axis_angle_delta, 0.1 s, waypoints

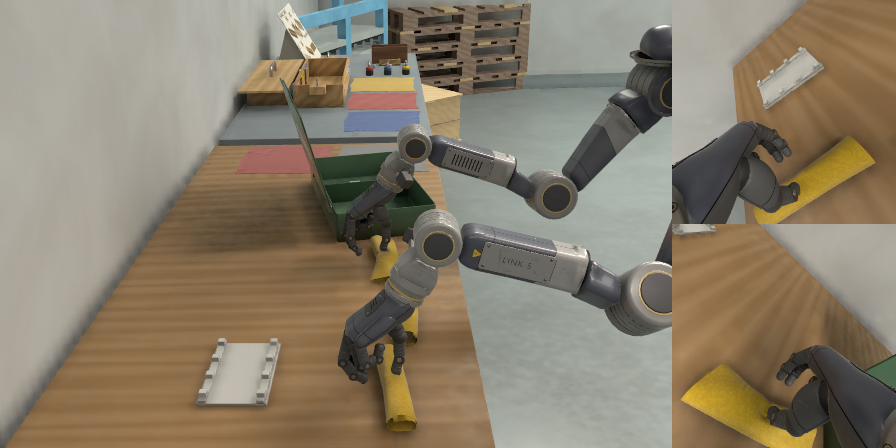R 664 -122 879, -10 -1 -99, 99 3 -10, 36, tips 16 22 124, 24 73 125, 6 73 125, -10 40 66, -21 39 59. L 642 355 890, -14 -1 -99, -99 -8 14, 36, tips 15 -21 124, 24 -72 126, 6 -72 125, -10 -40 66, -22 -39 60. Base. Camera 621 1350 1542, 7 -92 -38, -100 -6 -4

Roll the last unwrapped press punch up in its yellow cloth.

right position: -0.1 -0.1 -0.4; rotation: -0.23 -0.91 0.35 0.1; gripper: 3.5; thumb: -0.1 0.1 0.0; index: 0.0 0.0 0.0; middle: 0.0 0.0 0.0; ring: 0.0 0.0 -0.1; little: 0.0 0.0 0.0
left position: 0.0 0.0 0.0; rotation: -0.08 0.02 1.00 0.9; gripper: 3.5; thumb: 0.0 0.0 0.0; index: 0.0 -0.1 0.0; middle: 0.0 -0.1 0.1; ring: 0.0 0.0 0.0; little: 0.0 0.0 -0.1
base: 0.0 0.0 0.0
